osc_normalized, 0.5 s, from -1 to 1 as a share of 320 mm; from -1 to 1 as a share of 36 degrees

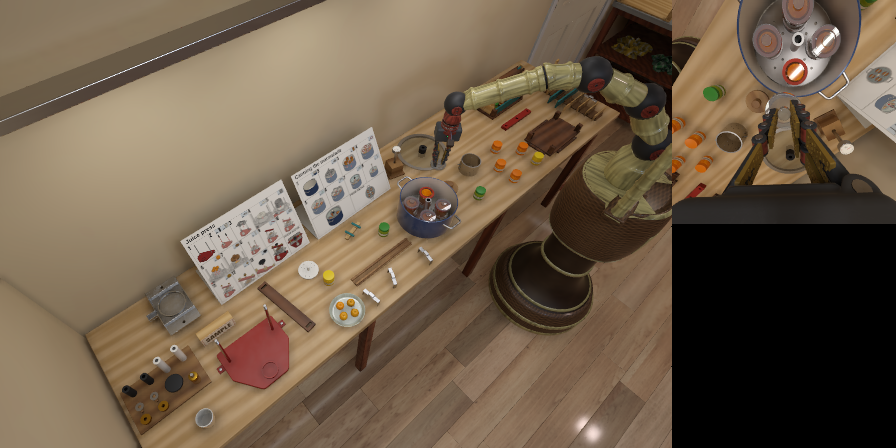R 594 487 220, 0 0 -100, 73 69 0, 19. Base. Camera 42 1602 1435, 41 -40 -82, -69 -72 0

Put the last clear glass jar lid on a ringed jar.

[-0.040, 0.191, -0.238, 0.001, 0.004, -0.072, 1.00, 0.000, 0.000, 0.000]
